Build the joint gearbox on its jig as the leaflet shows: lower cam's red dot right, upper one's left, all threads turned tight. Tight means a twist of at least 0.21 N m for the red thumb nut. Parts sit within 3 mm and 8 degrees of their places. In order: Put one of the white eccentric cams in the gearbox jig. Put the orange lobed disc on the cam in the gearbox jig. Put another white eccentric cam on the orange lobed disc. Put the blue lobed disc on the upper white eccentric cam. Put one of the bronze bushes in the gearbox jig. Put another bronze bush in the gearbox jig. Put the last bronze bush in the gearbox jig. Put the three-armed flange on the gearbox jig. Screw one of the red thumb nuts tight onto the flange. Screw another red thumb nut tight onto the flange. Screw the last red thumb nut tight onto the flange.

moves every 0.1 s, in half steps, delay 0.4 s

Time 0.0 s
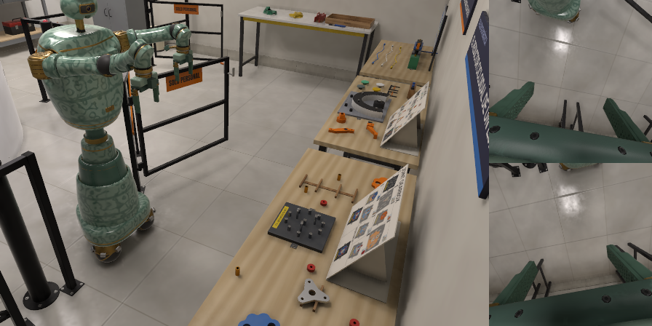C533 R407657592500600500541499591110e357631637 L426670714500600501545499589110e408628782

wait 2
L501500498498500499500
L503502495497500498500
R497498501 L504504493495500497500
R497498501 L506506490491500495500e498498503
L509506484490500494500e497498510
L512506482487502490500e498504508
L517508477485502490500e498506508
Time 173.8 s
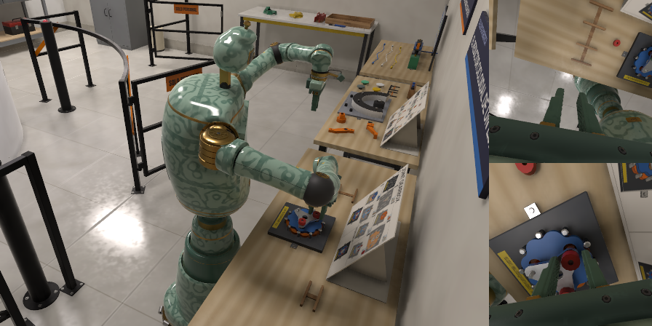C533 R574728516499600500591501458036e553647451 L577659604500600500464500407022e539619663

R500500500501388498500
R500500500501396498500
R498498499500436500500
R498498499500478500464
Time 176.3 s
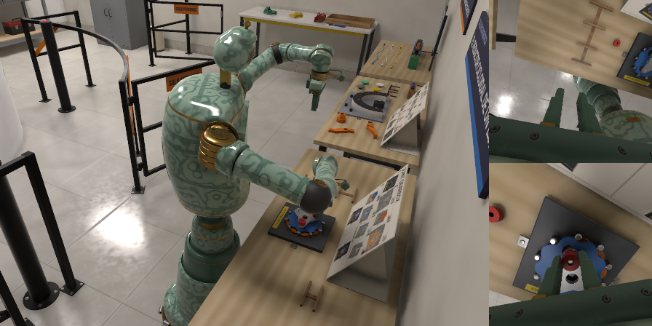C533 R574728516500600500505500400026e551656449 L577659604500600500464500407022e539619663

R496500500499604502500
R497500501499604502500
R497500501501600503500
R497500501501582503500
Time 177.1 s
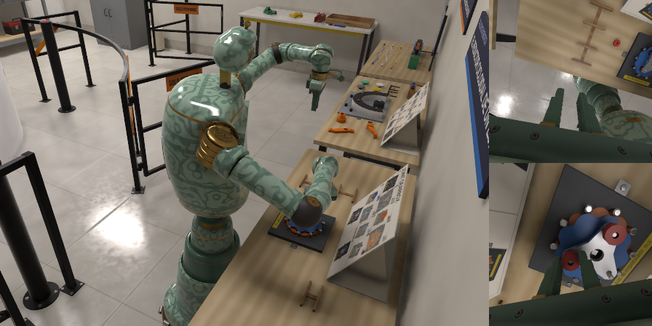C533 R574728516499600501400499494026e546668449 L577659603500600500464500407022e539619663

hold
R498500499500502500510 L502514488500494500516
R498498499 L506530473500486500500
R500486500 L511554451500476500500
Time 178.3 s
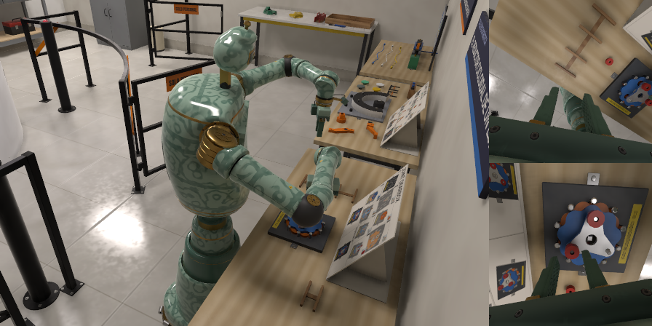C533 R574712514500600500401500516036e548659446 L582683582499600500501500400038e556634647

R515384460 L519596421499460497500
R514388462500498500500 L515600435499468497500
R512400466 L512598454499476497500
R510426474 L506578476499486497500
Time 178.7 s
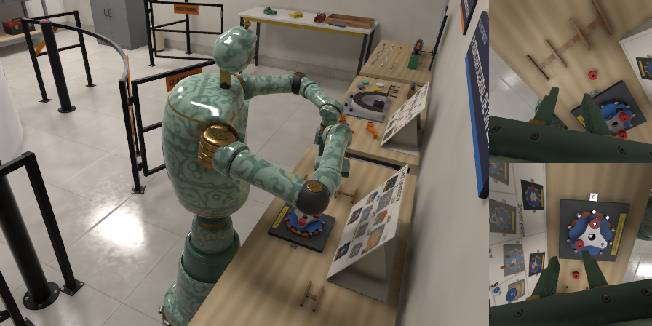C533 R578687505500600500401500515036e547642440 L586705564499600500533501406038e564648629

R506452485 L502552492
R501476494 L501526498
hold
R500500500
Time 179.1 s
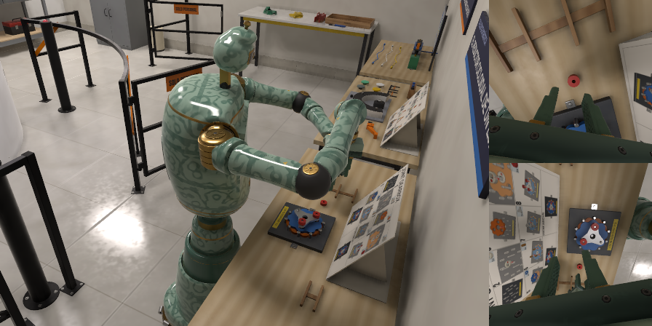C533 R581664497500600500401500514036e544628437 L589726551499600501553501415038e564662617

hold
L501502503
L501514503
L499528502
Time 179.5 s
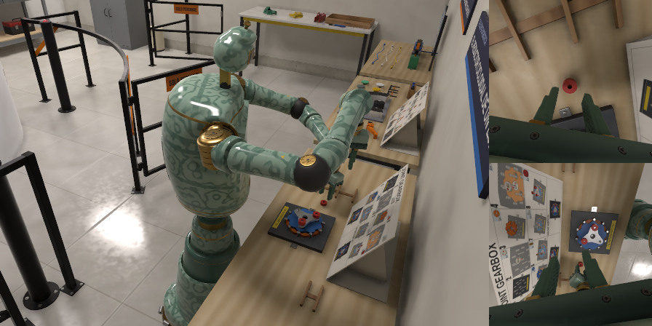C533 R581659496500600500401500514036e544626438 L589731550500600500554500416038e563664617

L497536501500502500500
L497536501
L499530502
L499522502
L499510502
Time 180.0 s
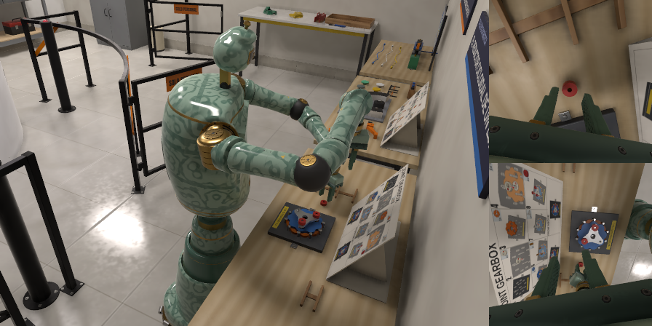C533 R581659496500600500401500514036e544626438 L589736551500600500554500416038e562667616

hold
hold
L500500500500500500462
hold
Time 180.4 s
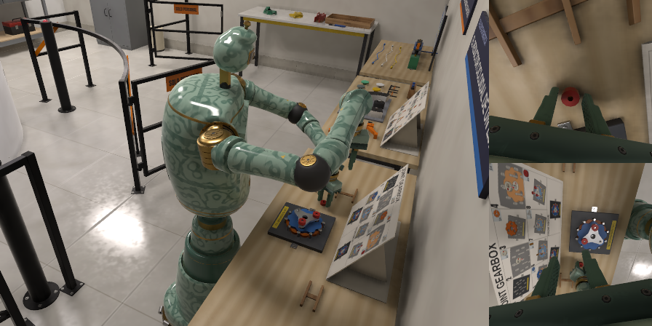C533 R581659496500600500401500514036e544626438 L589742551500600500553500415038e561669615

hold
hold
hold
hold
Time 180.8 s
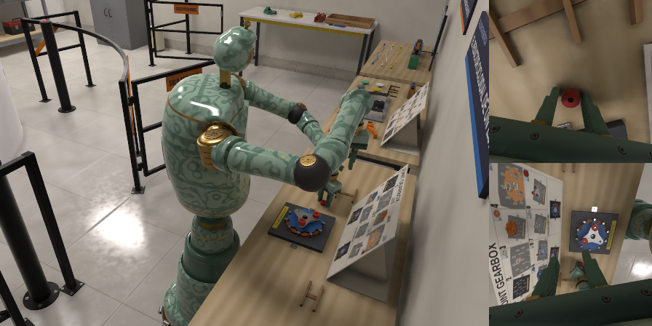C533 R581659496500600500401500514036e544626438 L589742551500600500553500415026e561669615

L498486499
L498468499
L498440499
L493418496500494500500
L470414476499470502500
L446424454501446503500
L423456432502424501500
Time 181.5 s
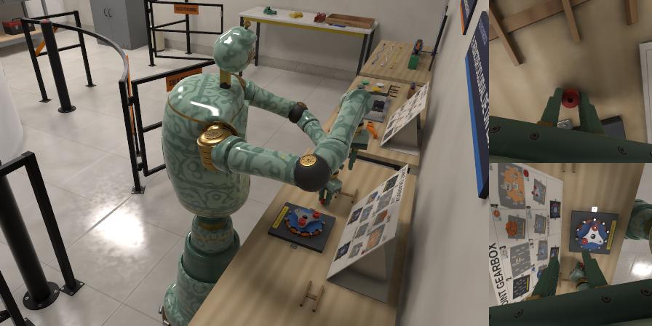C533 R581659496500600500401500514036e544626438 L589737551500600500553500415026e563666617

L410490418502408501500
L407504416500404500500e496524429
L414504425500414500500e492516432
L435504444499436502500e489520446
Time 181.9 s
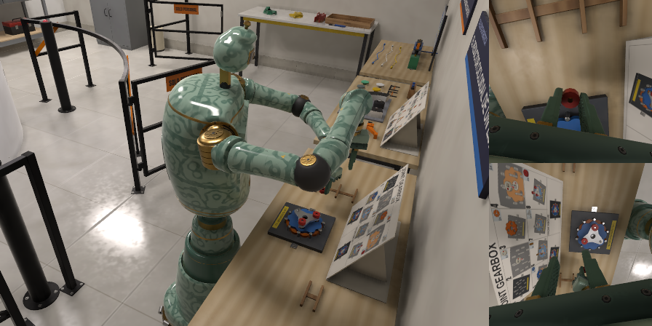C533 R581659496500600500401500514036e544626438 L581720544501600500575499434026e564661612

L458504465499458502500
L481502485500478500500
hold
L500498500
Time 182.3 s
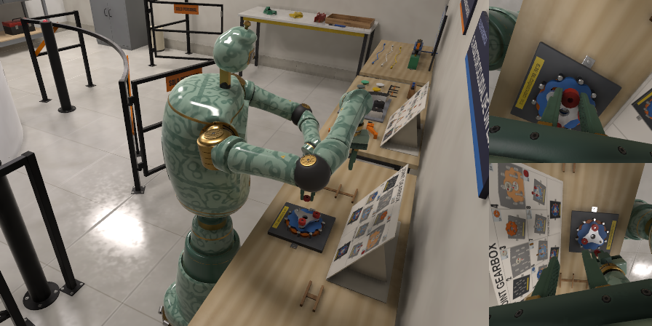C533 R581659496500600500401500514036e544626438 L562720527500600501600500496026e562666598

hold
L500500500
L500510500498500499500
L497518501
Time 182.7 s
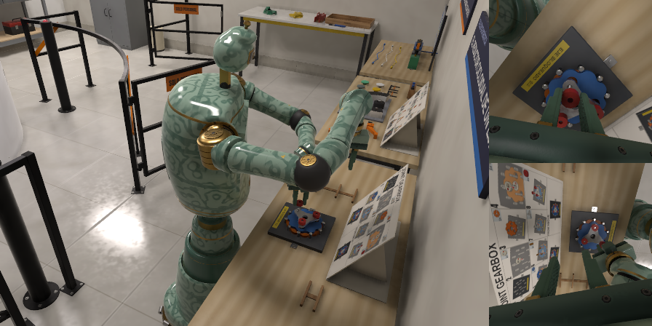C533 R581659496500600500401500514036e544626438 L558721524500600501599500510026e562668596

L497522501
L499522502
L499516502
L500512500
hold
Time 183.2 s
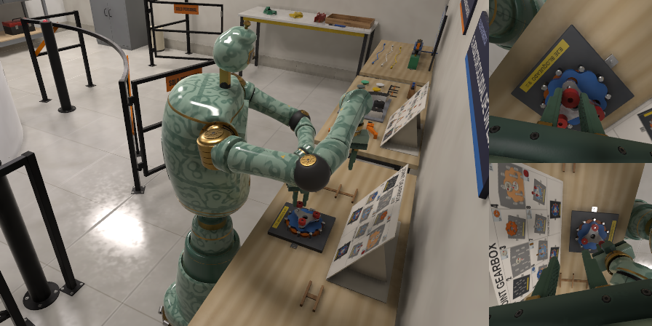C533 R581659496500600500401500514036e544626438 L558723524500600500599500510026e561670596

L500502500
hold
hold
L500502500500550500500
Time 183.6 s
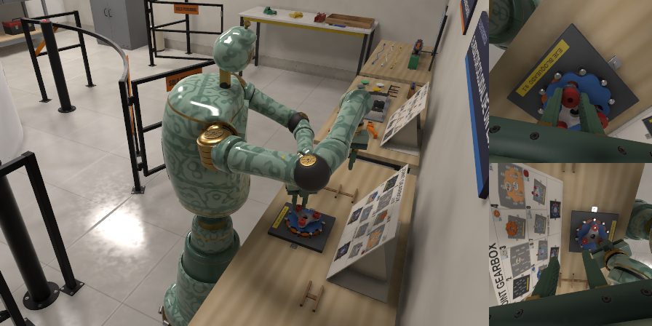C533 R581659496500600500401500514036e544626438 L558727524500600500599500510026e560672596

L501500498500598500500
L501500498498614499500
L501500498498616499500
L501500498500614500500
L501500498501614498500
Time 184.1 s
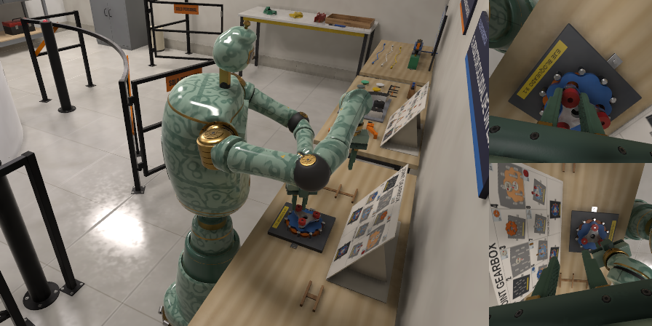C533 R581659496500600500401500514036e544626438 L558727524500600500599500484026e562668596

L501500498499616497500
L499500497499616497500
L499500497499616497500
L499500497498616499500
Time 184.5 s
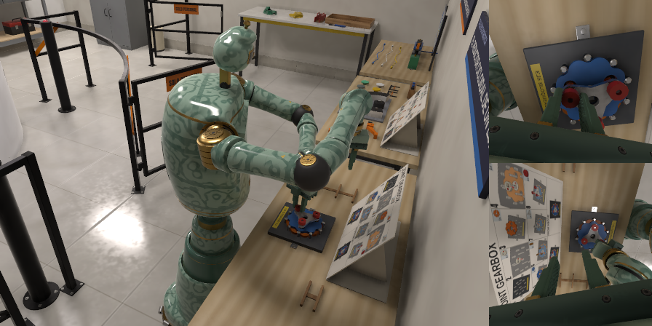C533 R581659496500600500401500514036e544626438 L558727524499600500551500414026e564660595

L499500497500614500500
L498498499500614500500
L498498499498614499500
L498498499498614499500
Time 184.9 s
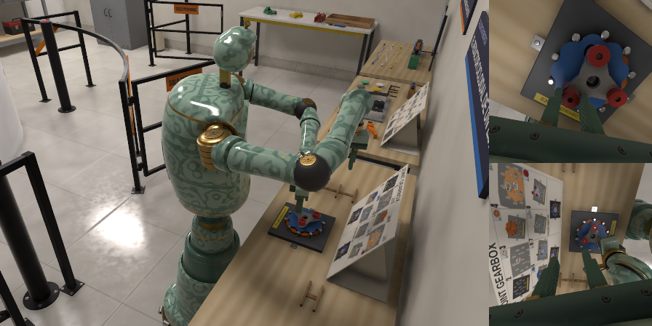C533 R581659496500600500401500514036e544626438 L558727524500600500464500407026e566652593

L498498499500616500500e500480491
L498500499500616500500
L498500499498614499500
L498500499498616499500
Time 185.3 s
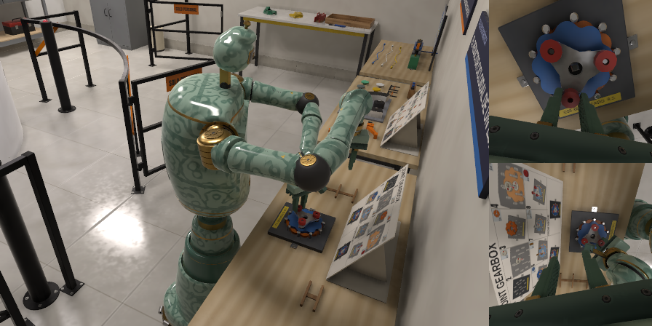C533 R582659496500600500401500514036e544626438 L558727523500600500405500468026e566645590

L500500500500616500500
L500500500501614498500
L500500500499614497500
L500500500500616500500
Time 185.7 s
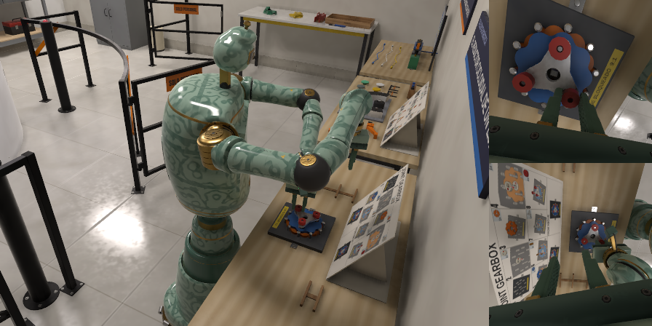C533 R581659496500600500401500514036e544626438 L558727524500600499415500553026e566640588

L500500500500616500500
L500500500498616499500
L500500500499614497500
L500500500501606498500
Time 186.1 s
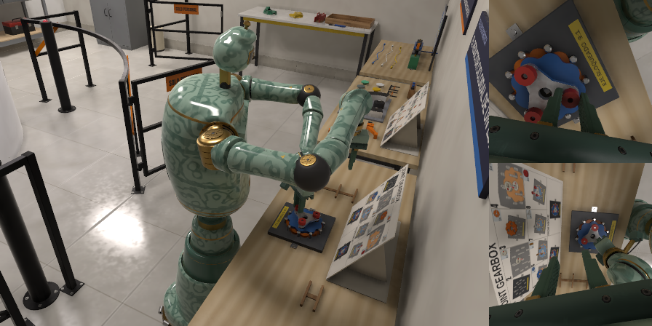C533 R581659496500600500401500514036e544626438 L558727524500600500488500599026e565636586

L500500500500566500500
L501500498500522500500
hold
hold
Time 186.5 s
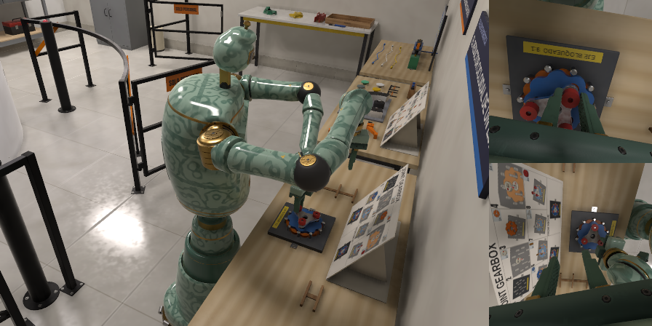C533 R581659496500600500401500514036e544626438 L558727524500600500568500573026e564632584

L501500498500500500510
hold
L500500500
hold
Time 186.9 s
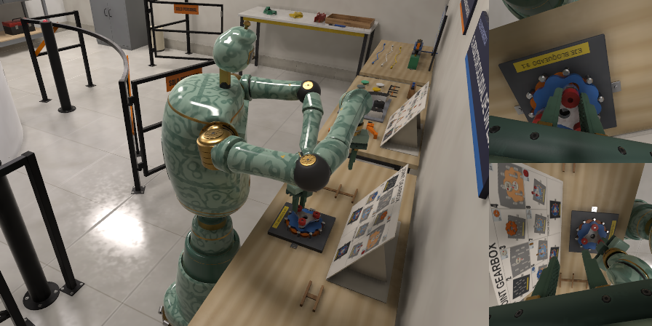C533 R581659496500600500401500514036e544626438 L558727524500600500581501558026e564632584

L499498502498492499500
L500498500500452500500
L501498498500408500500
L498500499500390500500
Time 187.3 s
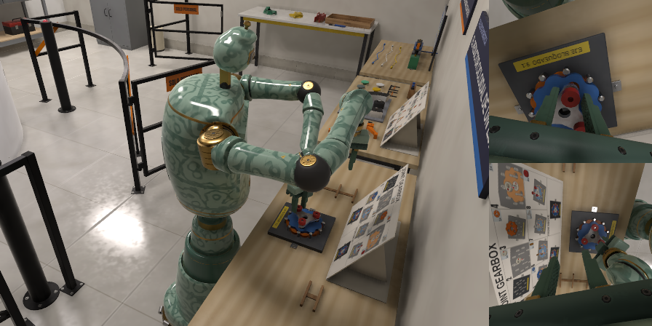C533 R581659496500600500401500514036e544626438 L558727524499600500581501558036e564632584

L497500501500388500500e504518514
L500500500500386500500
L500500500500386500500
L500500500500388500500
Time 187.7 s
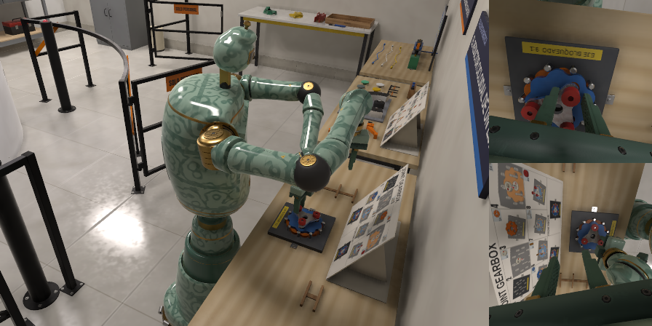C533 R581659496500600500401500514036e544626438 L558727524500600500536500593036e565634585

L498498499500386500500
L500498500498386499500
L499500502498388499500
L497500501500388500500
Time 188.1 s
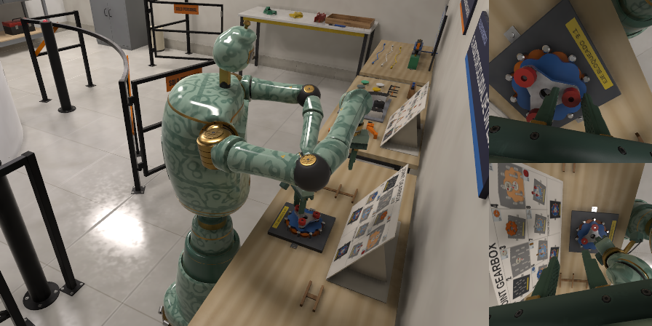C533 R581659496500600500401500514036e544626438 L558727524500600500452500588036e565638587

L497500501500386500500e501530510
L500498500500386500500
L500500500500388500500
L500500500500388500500
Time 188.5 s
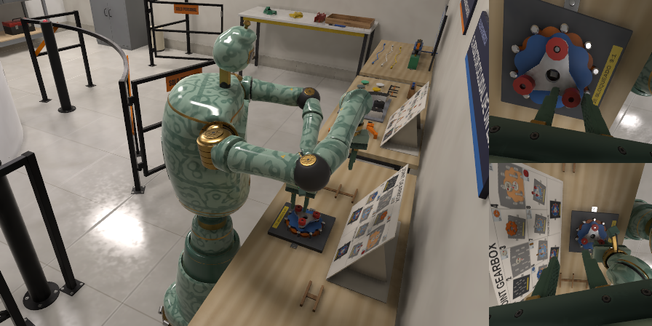C533 R581659496500600500401500514036e544626438 L558727524500600500402500519036e566642589

L497500501500388500500
L497500501500388500500
L500500500500386500500
L500500500500386500500
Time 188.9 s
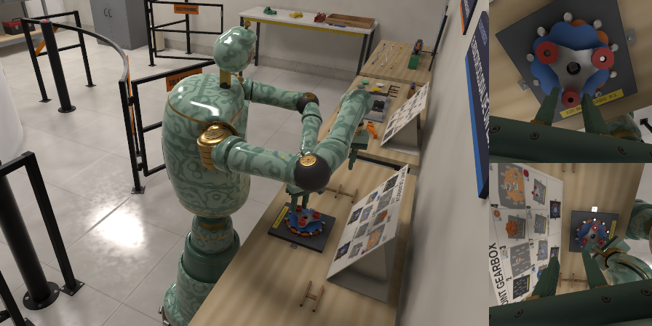C533 R581659496500600500401500514036e544626438 L558727524500600500422500437036e566649592

L498500499500388500500
L498498499500388500500e491538509
L499498502500388500500
L499500502500388500500
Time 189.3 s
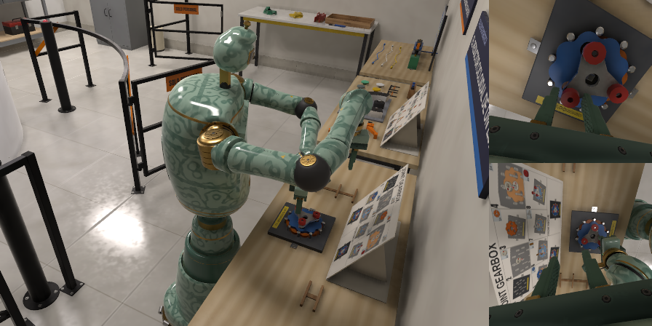C533 R581659496500600500401500514036e544626438 L558727524500600499499499400036e565655594

L498500499500394500500
L498500499500434500500
L499500502500480500464
hold
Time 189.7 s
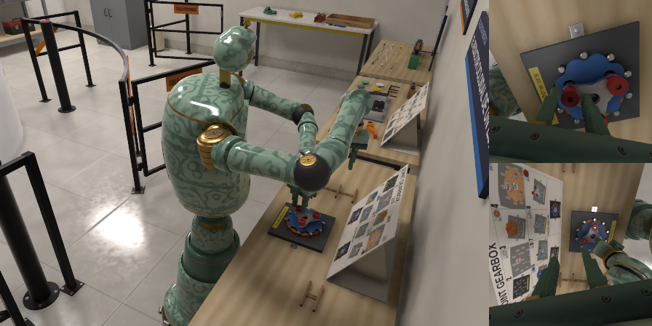C533 R581659496500600500401500514036e544626438 L558727524500600499575500434036e563664596

L500500500
hold
L500500500500508500500
L500500500501548498500
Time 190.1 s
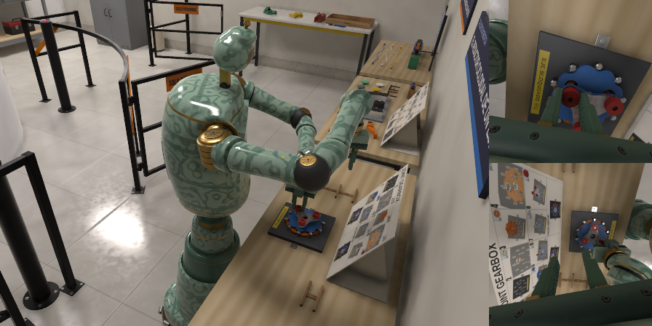C533 R581659496500600500401500514036e544626438 L558727524500600499591500459026e562666596

L500500500501592498500
L500500500501610498500
L500500500501612498500
L500500500501612498500
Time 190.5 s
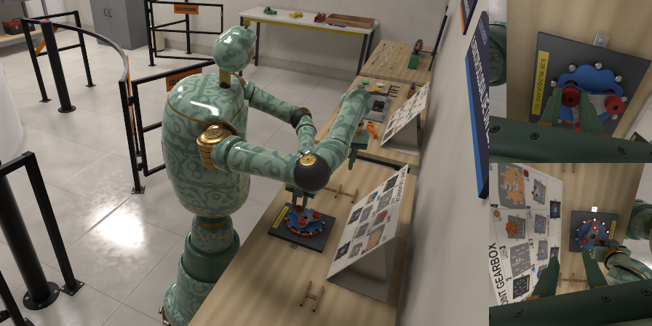C533 R581659496500600500401500514036e544626438 L558727524500600499583500445026e563665596

L500500500501614498500
L500500500500614500500
L500500500500612500500
L500500500499612497500
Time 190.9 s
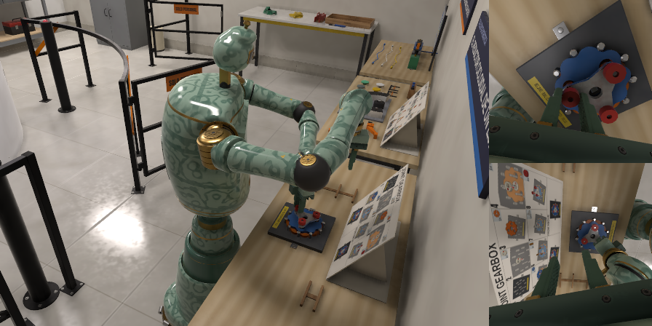C533 R581659496500600500401500514036e544626438 L558727524500600499513500401026e565657594

L500500500498614499500
L500500500500614500500
L500500500501614498500
L500500500498612499500
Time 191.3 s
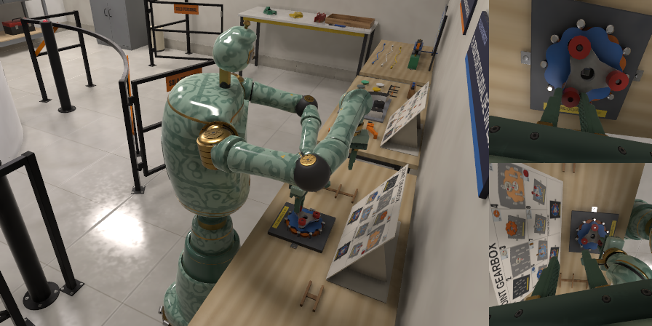C533 R581659496500600500401500514036e544626438 L558727524500600500432499426026e566649592

L500500500500612500500e499482493
L500500500501614498500
L500500500498614499500
L500500500500614500500
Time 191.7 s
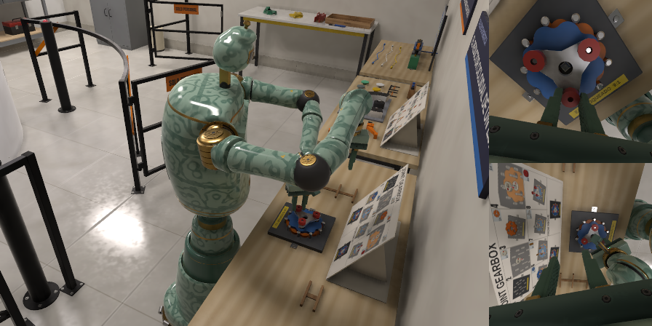C533 R581659496500600500401500514036e544626438 L558727524499600499400499504026e566643590

L500500500501612498500
L501500498499612497500
L501500498499614497500
L501500498501614498500
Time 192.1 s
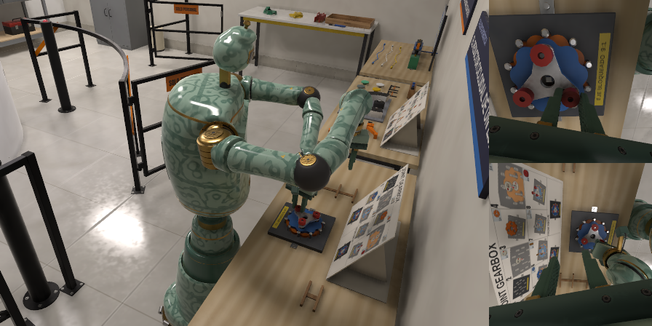C533 R581659496500600500401500514036e544626438 L558727524499600500440500580026e566639588

L500500500500614500500
L500500500498614499500
L500500500499606497500
L501500498500564500500
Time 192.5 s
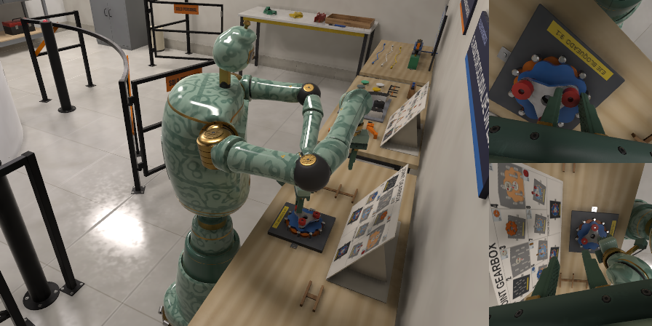C533 R581659496500600500401500514036e544626438 L558727524500600500522500598026e565634585

L501500498500522500500
hold
hold
L500500500500498500510
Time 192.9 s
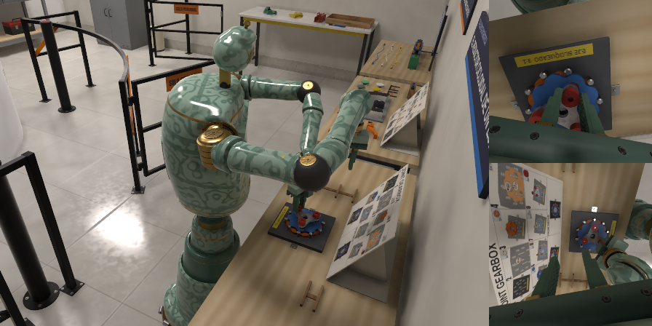C533 R581659496500600500401500514036e544626438 L558727524499600500580501559026e564632584

hold
hold
hold
L498498499498474499500
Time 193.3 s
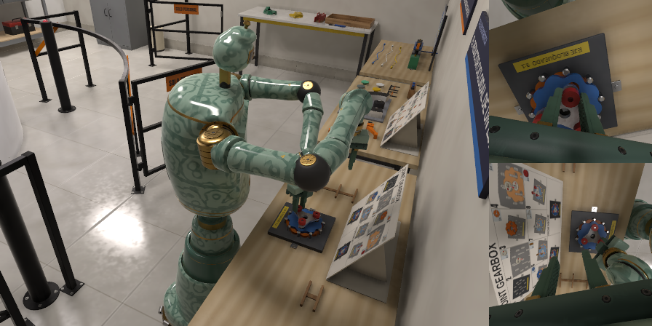C533 R581659496500600500401500514036e544626438 L558727524499600500582501558037e564632584

L498500499500428500500
L500500500500396500500
L500498500500388500500e505518512
L499498502500388500500
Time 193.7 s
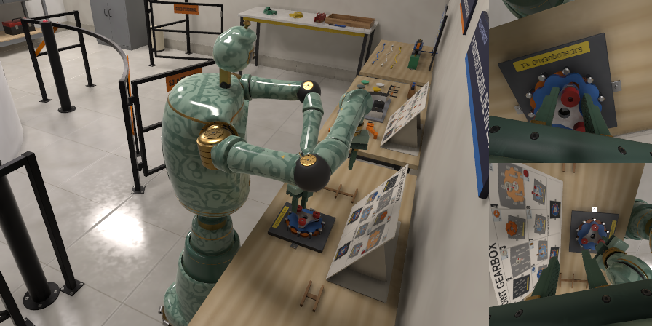C533 R581659496500600500401500514036e544626438 L558727524500600499576501565036e564632584

L499500502500386500500
L498500499500386500500
L500500500500386500500
L500500500500388500500
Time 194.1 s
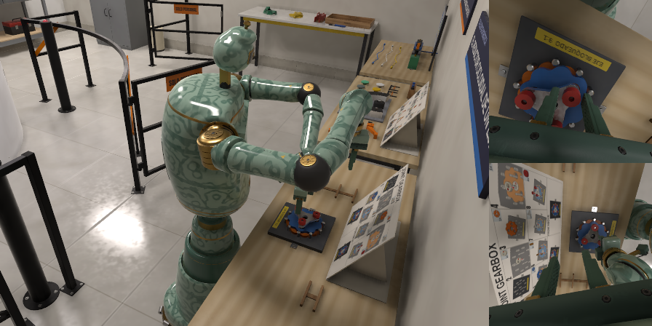C533 R581659496500600500401500514036e544626438 L558727524500600500504500600036e565636586

L500498500498388499500
L497500501498386499500
L497500501500386500500
L499500502500386500500e500530512
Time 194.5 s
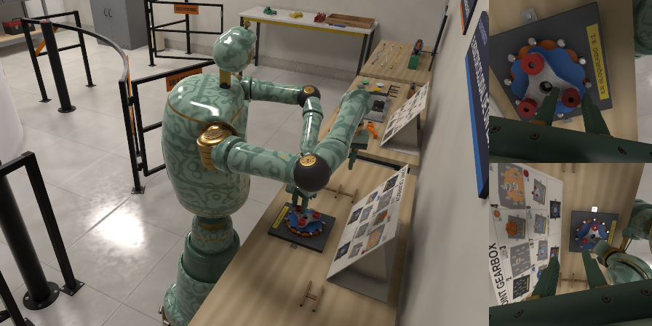C533 R581659496500600500401500514036e544626438 L558728524500600500426500567036e566639588

L500498500500388500500
L498500499500388500500
L500500500500388500500
L500500500500386500500
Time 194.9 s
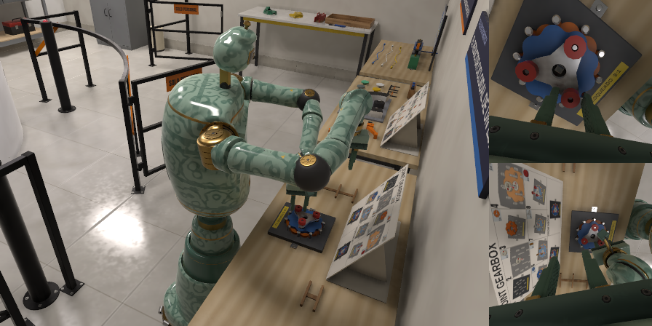C533 R581659496500600500401500514036e544626438 L558727524500600500401500486036e566645590

L499500502500386500500
L497500501500388500500
L498498499500388500500
L500498500500388500500
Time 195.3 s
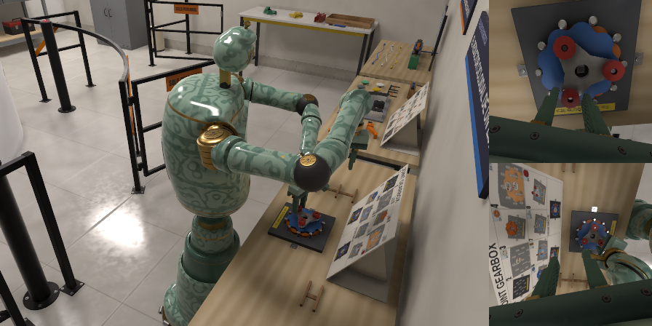C533 R581659496500600500401500514036e544626438 L558727524500600500447500415036e566651592

L499500502500386500500
L497500501500386500500e489542508
L498500499500388500500
L500500500500414500500
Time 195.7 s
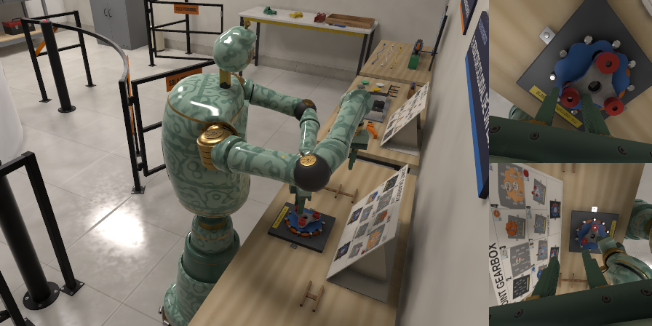C533 R581659496500600500401500514036e544626438 L558727524500600499530500405036e565658594

L500500500500460500500
L497500501500490500464
hold
hold
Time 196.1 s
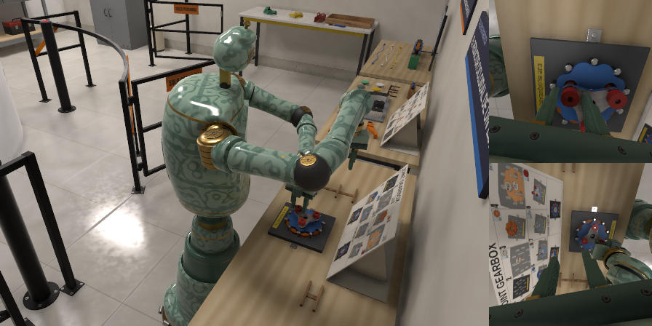C533 R581659496500600500401500514036e544626438 L558727524500600499589500455036e563666596

hold
L500500500500528500500
L500500500500574500500
L500500500501604498500
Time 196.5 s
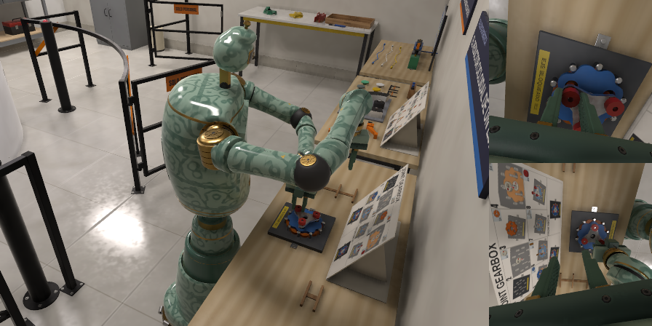C533 R581659496500600500401500514036e544626438 L558728524500600499591500459026e562666596

L500500500501612498500
L500500500501612498500
L500500500501614498500
L500500500501614498500
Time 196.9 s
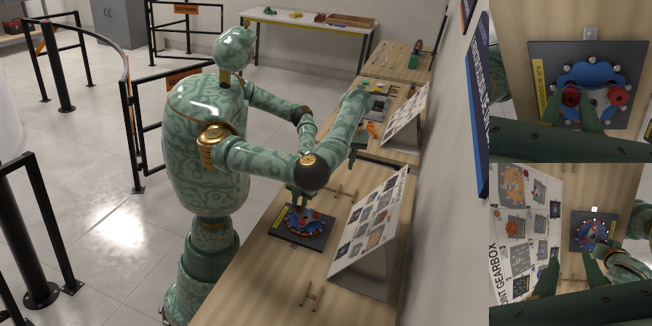C533 R581659496500600500401500514036e544626438 L558728524500600499562500422026e564661595

L500500500498612499500
L500500500498612499500
L500500500499614497500
L501500498501614498500
